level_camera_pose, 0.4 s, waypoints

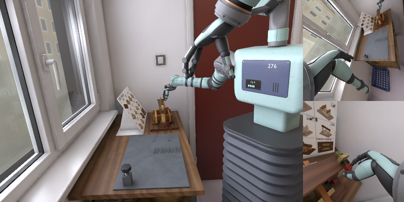R 86 395 1468, -20 98 3, -33 -10 94, 8, tips 23 23 105, 18 60 105, 5 29 64. L 123 63 418, 0 100 0, 72 0 -70, 81, tips 13 10 103, 18 -89 104, 3 -90 105. Base. Camera 557, -2 27 96, 100 8 0
R522599617480598503467490594008t500500500i500500500m500500500 L531516355500600500572500430081t500500500i500500500m500500500 B500500500

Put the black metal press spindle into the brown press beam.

R519589613480598503467490594047t490486500i500510500m499539540
